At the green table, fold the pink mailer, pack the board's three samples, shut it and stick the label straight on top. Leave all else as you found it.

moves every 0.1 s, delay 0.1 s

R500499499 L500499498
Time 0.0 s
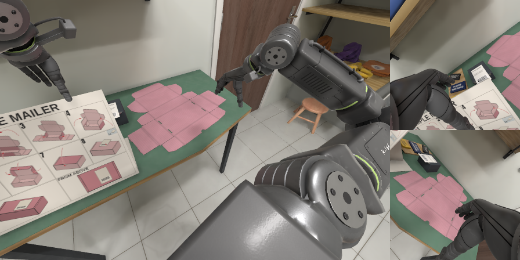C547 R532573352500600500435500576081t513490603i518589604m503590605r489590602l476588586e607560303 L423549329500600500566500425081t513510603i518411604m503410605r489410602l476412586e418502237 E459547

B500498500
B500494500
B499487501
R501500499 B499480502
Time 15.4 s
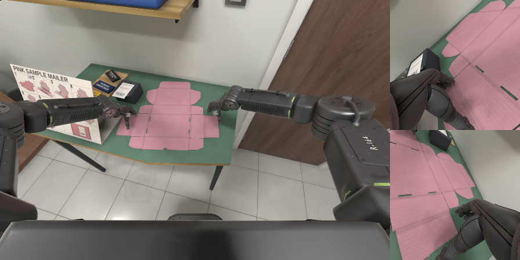C556 R528644365505599491452511587081t513490603i518589604m503590605r489590602l476588586e588569301 L422653366500599490493490401081t513510603i518411604m503410605r489410602l476412586e400561291 E500556

hold
hold
hold
R501499498
hold
hold
R501499498
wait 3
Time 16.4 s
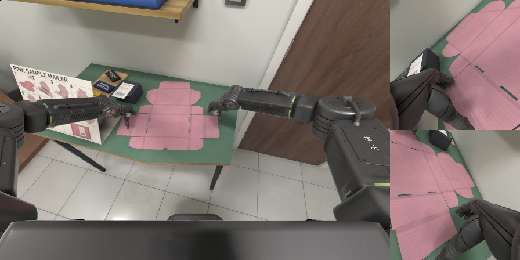C556 R528644365505599491452511587081t513490603i518589604m503590605r489590602l476588586e588568301 L422653366500599490493490401081t513510603i518411604m503410605r489410602l476412586e400561291 E500556

Rt508504502i500503499m500501500
Rt534525500i501510495m500509498r500504499
Rt549551488i503523486m500520495r498514494l498504498
Rt541571470i504527480m500531486r497520490l494509493
Rt507575460m500529483r497522486l491513488
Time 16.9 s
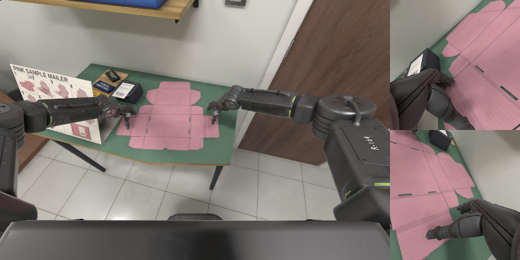C556 R528644365505599491452511587070t554521600i519602598m503604603r489598599l475589585e588568301 L422653366500599490493490401081t513510603i518411604m503410605r489410602l476412586e400561291 E500556

Rt487553468i502511490m500516489r498514490
Rt482529482i501505495m500507494r499508493
Rt490509495i501503496m501504496r499507493
Rt494503499i500500499l499503497
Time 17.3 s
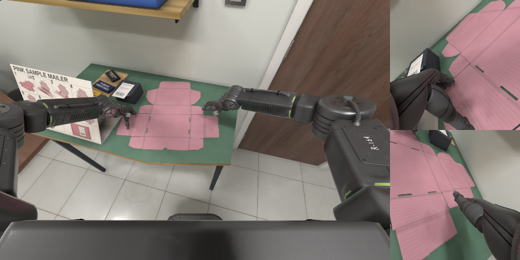C556 R528644365505599491452511587024t551585563i522618585m503626588r486617587l468600576e588568301 L422653366500599490493490401081t513510603i518411604m503410605r489410602l476412586e400561291 E500556

Ri500500499 Lt508496501i500497499m500499500
Rt498501500i501503496 Lt533475500i501490495m500490498r500496499l500499500
Rl499502498 Lt549449488i503477486m500480495r498486494l498496498
Rl499502498 Lt541429471i504473480m500469486r497480490l494492494
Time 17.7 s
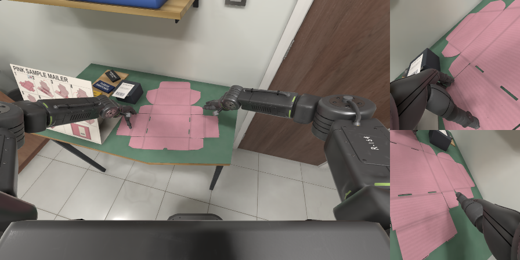C556 R528644365505599491452511587023t547587563i522617586m504629586r485621582l467602573e588568301 L422653366500599490493490401081t533499605i518406602m503405605r489408602l476412586e400561291 E500556

Ri500503496 Lt507425460m500472483r497478486l491486488
Rl500502498 Lt486447469i502489490m500485489r498486490l492487488
Rl500501499 Li501495495m500493494r499492493
Lt490490494i501497496m500497497r499493493
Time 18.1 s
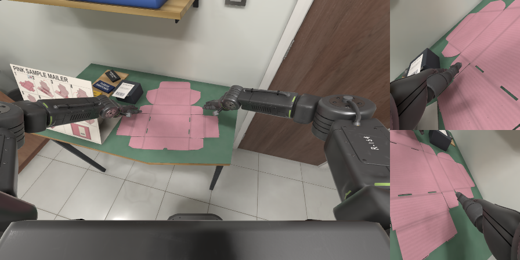C556 R528644365505599491452511587024t547587563i522618585m504629586r485621582l466604570e588568301 L422653366500599490493490401027t555419566i522383586m503375589r486385588l468399575e400561291 E500556

Lt495496498i500500499l499499498
R500513499 L500506499i500500499m500498498
R499531499 L498515500i501497496
R498545499 L498523500l500500499
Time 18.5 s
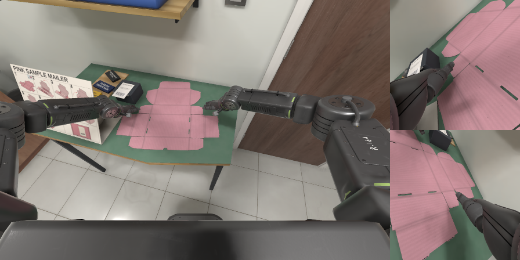C556 R528646365505599491452511587024t547587563i522618585m504629585r485621582l466604570e588569301 L422653366500599490493490401022t548413563i522384587m503372586r486379582l467398574e400562291 E500556

R498548499501500499500 L498525500l500500499
R499541499 L499522500t501500500i500497496
R500532498 L499519499t500500499l500497497
R500521498 L500513498t501500500
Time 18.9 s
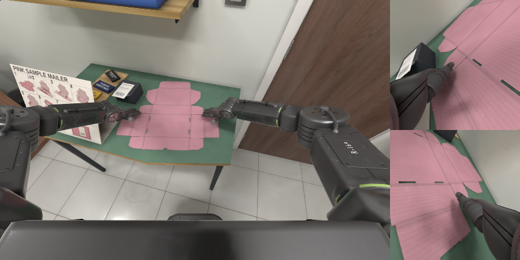C556 R527660365505599491452511587024t547587563i522618585m504629585r485621582l466604570e583577300 L421661366500599489492490401024t548413563i522382585m503372586r485379582l467400576e403567292 E500556

Lt499500500
Lt499499500
Ri501502497 Li500498497
Ri501502497m500499501 Li500498497m501500501l499500499
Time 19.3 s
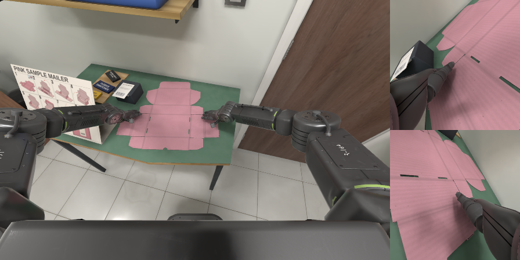C556 R527664365505600492452510587025t547587563i522619584m504630585r485621582l466604570e580580301 L421663367500600490493491401025t548413562i522381584m503371585r485379582l467397572e405569293 E500556

Ri501502496 Li500498496
Ri501502496m499499501 Lt501500500
R503499491i501502496e505496500 L505499490499502501500t499500500i500498496m501500500l501500500
R508497479i501502496 L511497478499505501500t499500500i500498496m500501501
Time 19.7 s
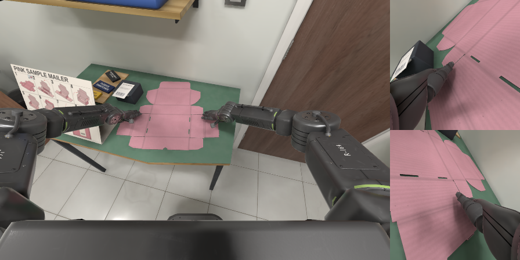C556 R527664365505600492452509587025t547587563i522620583m504629585r485621582l466604570e580580300 L421663367500600491492491401025t548413562i522380583m504370585r485379582l466398574e405569293 E500556

R516496469i500499500m500498502 L517497467499510500500t500500501i500501499l501500500
R523496463i500501496 L519497461499513500500t499499500i501499496
R528497461 L520497459499516500500t501500500m501502502l499500500
R530499461i500502496 L520498460499517500500i501498496m502500500l499499499
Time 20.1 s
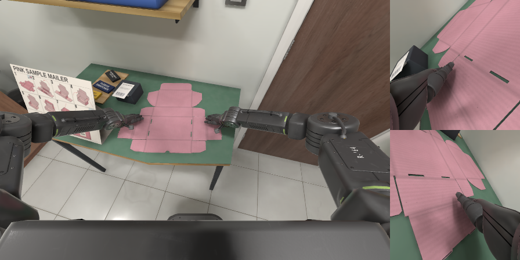C556 R532663356506600492452510587024t547587563i522620582m503628586r485621582l466604570e588579297 L425663358498600491483490402024t547413562i522380582m503371586r485379582l468400575e400567288 E500556

R531500462i500500501m501500500 L520499461499518500500t498500500i500500501m502500499
R531500463i500500501m501500501 L520500462499518500500t499500500i500500501l500500499e489493490
R532500463i500499502 L520500463499518500500i500501503m502499498l500500499
R532500462m500500501 L521500464499517499500m503499498l500499498
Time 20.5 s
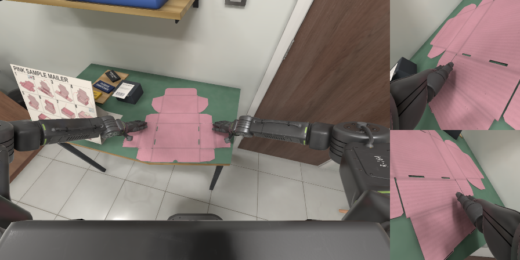C556 R542663345506600492452510587025t547587563i522621581m503629585r485621582l466604570e601578290 L431663347496600491465490407024t546413562i523379581m502372587r485379582l467400575e394566283 E500556

R531500462 L522500464499515500500m503499497l499497497
R531500463499499500500m500498502e528491474 L524500463499512500500i500500499m504499497
R530500463m501497503e526490474 L527500463i500501500m504498496
R531500464e525489473 L529500462m504498495
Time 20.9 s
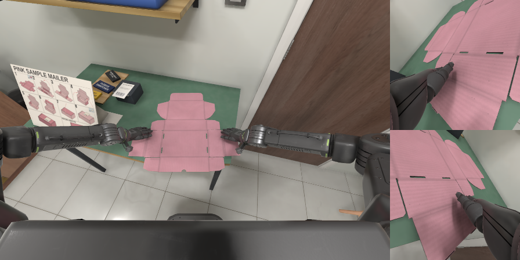C556 R551663334506600492452510587025t547587563i522620581m503629585r485621582l466604570e611577281 L437663336494599491451490413024t547413562i523380582m503372587r485379582l466397572e391565280 E500556

R527500467m501499500e522490475 L527500466i500501500m504497494l500500499
R523500472 L523499472i500501500m504497494
R518500477m501499501 L518500477i500498497m502499495l500500499
R516500481m501500501 L516500480m498500501
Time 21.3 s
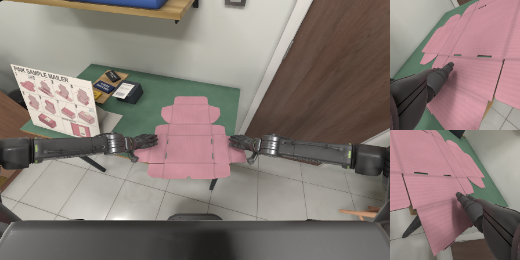C556 R559663324505600492452510587025t547587563i522620581m504629585r485621582l466604570e618574272 L445663326494599491449490414025t547413562i522383586m506369581r485379582l466397571e389569276 E500556

R511500485 L512500485m497501503
Rm500498502 Li501497496m498502505l500500501
R503500495m499499501 Li501497495m499502504
Rm499499501 L501500498m500502503
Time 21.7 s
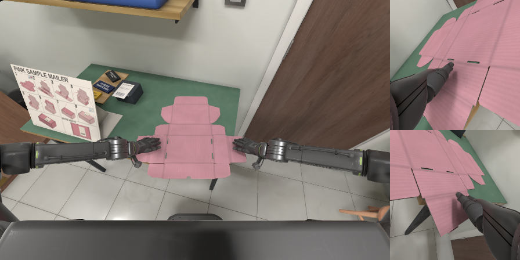C556 R563663320505599491452510587025t547587563i522620581m505630585r485621582l466604570e621572268 L449663322494599491449489414025t547413562i522382584m504369583r485379582l466396571e389571274 E500556

Rm499498502 Li501497497
Rm499497503 Li501497497
Li500498498m500502502
Rm499497503 Li500498498m500502503
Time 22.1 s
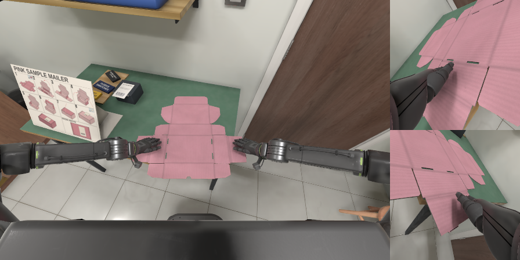C556 R563663320505599491451510587025t547587563i522620581m504629585r485621582l466604570e621572268 L449663322495599491449490414026t547413562i523378581m503370584r485379582l466397572e389571274 E500556

Rm499497503 L500500498m500503503
Rm499497504 L500500497
Rm499498503 Lm500503503
Rm499497503
Rm499497503
Lm501503504
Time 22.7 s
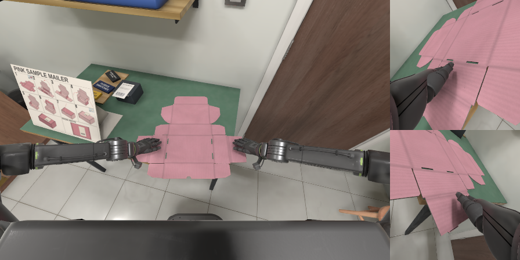C556 R563663320505599491451510587025t547587563i522620581m504629585r485621582l466604570e621572268 L449663321495599491449490414026t547413562i523378580m503370584r485379582l466397572e388571274 E500556

Rm499497504
Lm501504504
R498500502 L498500502m501503504
R490500511 L490500510m501503504
R485500516m499497503 L485500515m501504504
R490501510 L490501510m499503503
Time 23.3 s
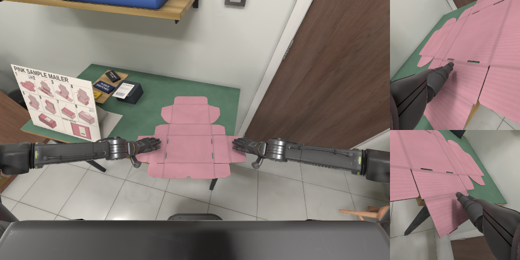C556 R562663322505600492451510587024t547587563i522620581m503628587r485621582l466604570e621573269 L448663323495599491449490415026t547413562i523378580m506371586r485379582l466397572e388571274 E500556

R499501500 L499501501
R508501490m501499501 L508501491m497503502
R511501486 L511500487m496503503
R509500489 L510500489
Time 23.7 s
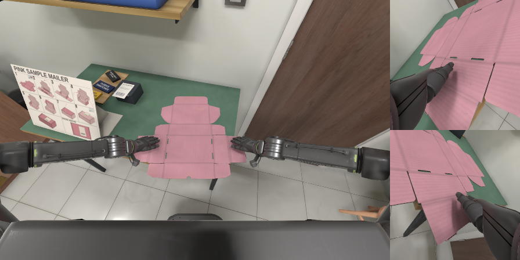C556 R561663322505600492452510587025t547587563i522620581m503629586r485621582l466604570e620573270 L447663323495600492449490415026t547413562i523378580m503371585r485379582l466397572e388570274 E500556

Lm500503503
R502500497 Lm501504504
Lm502504504
Lm503504505
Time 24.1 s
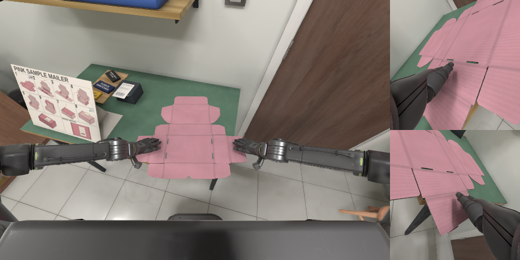C556 R563663320505599491451510587025t547587563i522620581m503629585r485621582l466604570e621573268 L449663321495599491449490414025t547413562i523378580m501372585r485379582l466397572e388571274 E500556

Rm501498503 Lm503504505
R498500502 L498500501m504504505
R490500510 L490501510m504503504
R485500516m500498502 L485501515m505503503
R490500510 L490501510
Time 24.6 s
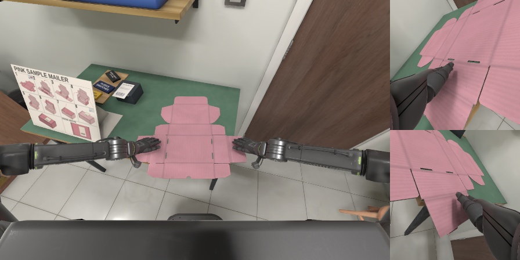C556 R562663322505600492452510587025t547587563i522620581m504629586r485621582l466604570e621573269 L448662323495600492449490414025t547413562i523378580m505372587r485379582l466397572e388571274 E500556

R499501500 L499501500
R508501490 L508501491m499502502
R511501486 L511501487m496502503
R510500488m500498502 L509501489
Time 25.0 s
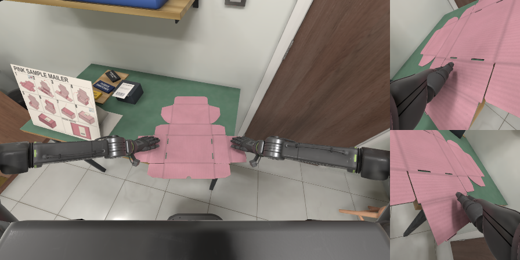C556 R561663322505600492452510587025t547587563i522620581m504629585r485621582l466604570e620574270 L447663323495600492449490414025t547413562i523378580m506372586r485379582l466397572e388570274 E500556

Lm498503503
Rm500497503
hold
hold
R498495502 L498495501m502504505e500493504
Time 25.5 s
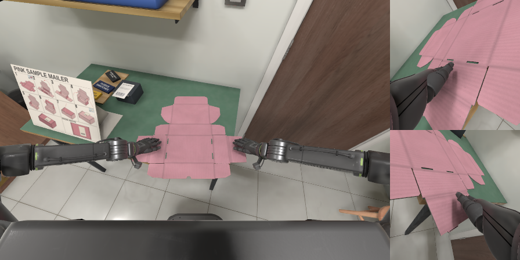C556 R563663320505599491451510587025t547587563i522620581m504629585r485621582l466604570e621573267 L449663321495599491449490414026t547413562i523378580m502371585r485379582l466397572e388572273 E500556

R495491506 L495491505
R489490515 L488490514
R483493524m500501500 L481493522m501500501
R480497529m500502498 L476497527m500497497
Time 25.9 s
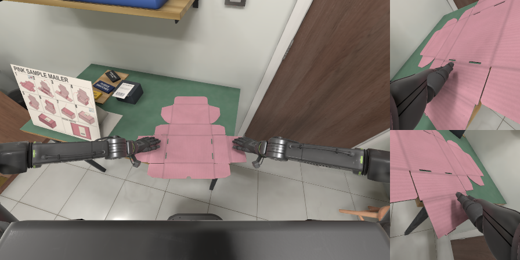C556 R562661322505599491452510587024t547587563i522620581m504627588r485621582l466604570e621572269 L447661323494599491449489414024t547413562i523378580m504374589r485379582l466397572e388569274 E500556

R481500528e481504527 L475500527
R486504521 L481504521m500498497
R491507512 L489506513
R495507502m500499500 L496507503
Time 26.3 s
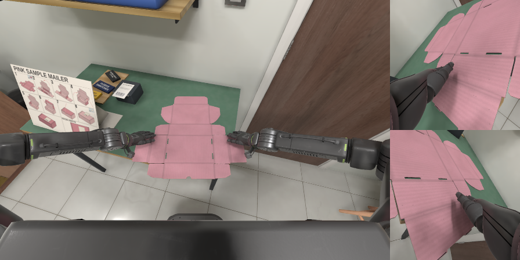C556 R556661330506599491451511587024t547587563i522620581m504627589r485621582l466604570e616573276 L441661331495599491449489415025t547413562i523378580m504372586r485379582l466397572e389566276 E500556

R497506495 L501506497
R499504490m500503496 L504504491
R500502487 L505502488
R502501486m501503496 L506500486
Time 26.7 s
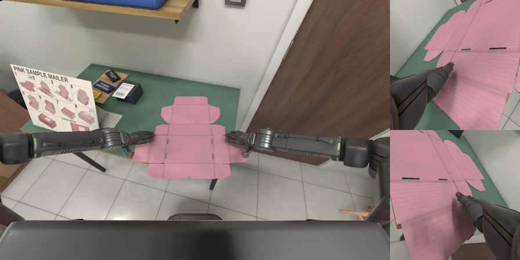C556 R555663330505599491452510587024t547587563i522620581m503626589r485621582l466604570e615575277 L440663331494599491449489415026t547413562i523378580m504371585r485379582l466397572e389567277 E500556

R504500486m501502496 L506499487m500501501
L505499490
Rm501502497
R501500497m501501497 Lm501501501
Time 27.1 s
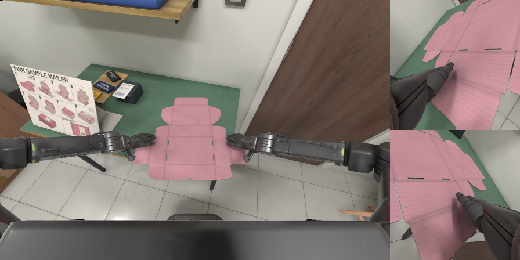C556 R556663327505599491452510587025t547587563i522620581m503628586r485621582l466604570e616575274 L441663328494599491449489414026t547413562i523378580m503371585r485379582l466397572e388568275 E500556

Rm501501496 Lm501501502
L500500499
Rm501501497 Lm501501501
Rm500500501 L500500498
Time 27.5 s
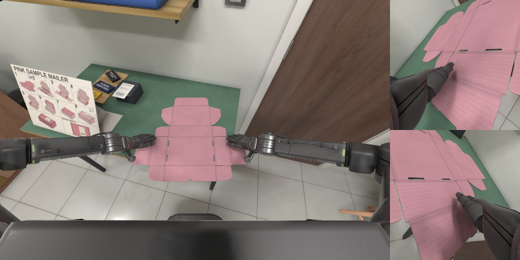C556 R556663326505599491452510587025t547587563i522620581m504629585r485621582l466604570e616575274 L442663327494599491449489414026t547413562i523378580m503371586r485379582l466397572e388569275 E500556

R501500496m500500501 L502501495
R503501492m499498503 L503501491
R505501487m500499501 L505501487
R506501484m500500501 L507501485m502501502
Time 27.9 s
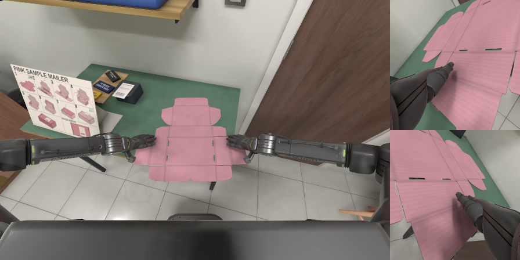C556 R556663325505599491452511587025t547587563i522620581m504630584r485621582l466604570e617575273 L442663326495599491449489414026t547413562i523378580m503371585r485379582l466397572e388569274 E500556

R506500483 L508500484
R506500484m500499502 L508500485
R505500488m500499501 L506500489
Lm503503503
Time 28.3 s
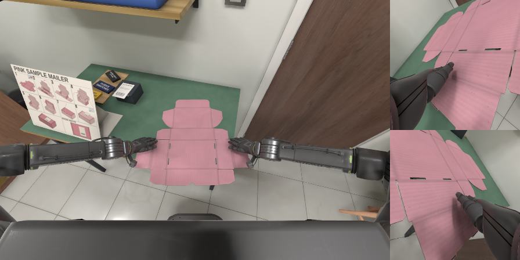C556 R558664321505599491452510587026t547587563i522620581m503631584r485621582l466604570e619575270 L444663322494599491450490414026t547413562i523378580m503370585r485379582l466397572e387570272 E500556

Rm501499501
Rm501498503 L501500498
Rm501497503 Lm503502502
Rm501496504 L500500498
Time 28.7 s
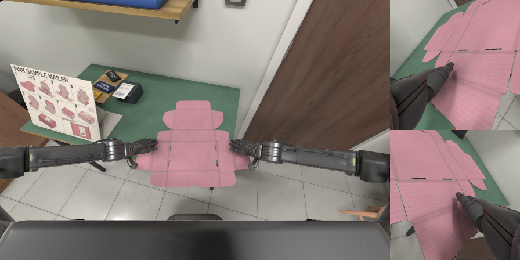C556 R559664319505599491452510587026t547587563i522620581m503631584r485621582l466604570e620575269 L445663321495599491450490414026t547413562i523378580m503371585r485379582l466397572e387571271 E500556

R500499500 L500499498
R502498506501499501500 L502492499
R505496512502498502500m501497503 L506486499501500500500m502503503
R507494518502498502500m501497503 L519485497504498499500
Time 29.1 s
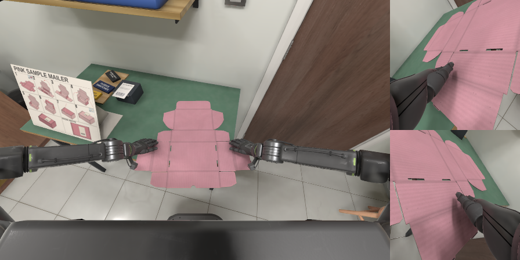C556 R559663320505600492451510587024t547587563i522620581m504628586r485621582l466604570e620575269 L445662321495599491449490414025t547413562i523378580m505372586r485379582l466397572e387570271 E500556

R508493521503497503500m500500501 L533490495508496498500m499500500e506513502
R507496523503497503500m500502498 L549498492511494497500m498498498
R505498524505496504500m499502498 L560503490514492496500
R504502525505495504500 L567506489516491496500
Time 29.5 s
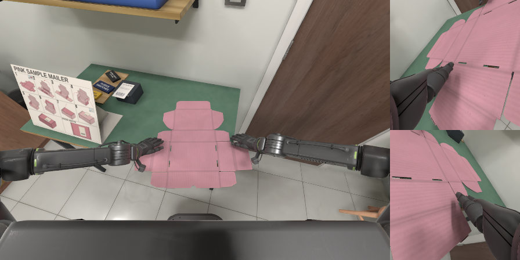C556 R561662327502600495448506585024t547587563i522620581m504628587r485621582l466604570e620573271 L455660319496600499453497412025t547413562i523378580m504372586r485379582l466397572e388573272 E500556

R503503525506494505500 L570507488517491496500e538554508
R502504525506494505500 L571508487518491496500e545555507
R501505525506494506500 L571508487517491495500e551555506
R501505525506494506500 L571508487517491495500e557554502
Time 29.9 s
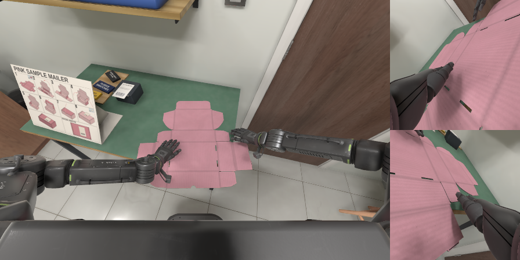C556 R562663335497600500443498582025t547587563i522620581m503628586r485621582l466604570e617573274 L477662317499599516462514409025t547413562i523378580m504371586r485379582l466397572e398589274 E500556

R500505526507494506500 L570508487517491495500
R500505526507494505500 L569509487517491496500e565553484
R501506526507494505500 L565510488516492496500e565552470
R501505526506494505500 L552513489513493497500e556544464
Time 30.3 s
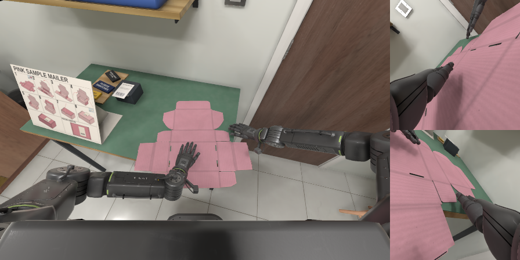C556 R561665343490599507438489578025t547587563i522620581m503628586r485621582l466604570e613572280 L499665314502594533472533410025t547413562i523378580m504371586r485379582l466397572e416606273 E500556

R501505526506494506500 L537517491510495498500e543533465
R500505526506494505500 L520521494507497499500e529522469
R500505526506494505500 L509523497505499499500e519515474
R500505526506494505500 L503518499507500499500e512509481
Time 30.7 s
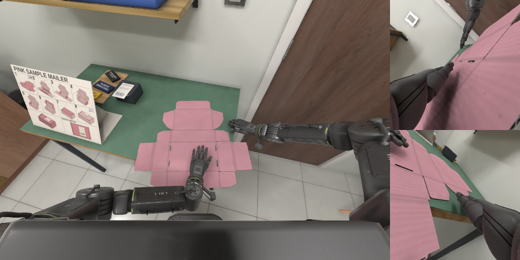C556 R562667352483598512434480572025t547587563i522620581m503628586r485621582l466604570e606571288 L511670312502590543478543412025t547413562i523378580m504371586r485379582l466397572e432618263 E500556

R500505526507494505500e474519512 L500511501511500499500
R500505526507494506500e473525508 L499505503516500500500
R498505524506494505500e472529505 L499501505519500500500e510505491
R491504519504496504500e475525504 L499500505520501500500t499500500e512506489
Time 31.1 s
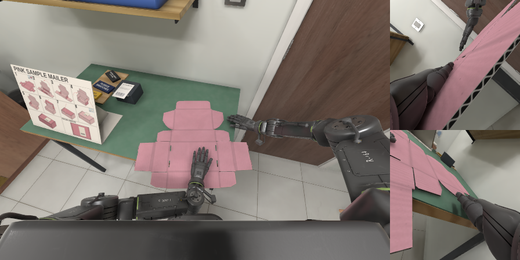C556 R562669361476596518431471566025t547587563i522620581m503628586r485621582l466604570e598576292 L511674313502584554479553418025t547413562i523378580m504371586r485379582l466397572e435620258 E500556

R482503513 L499500504519501500500e512505490
R475502508 L499500503
R472501507 L499500501508500500500t501500500
R471501506
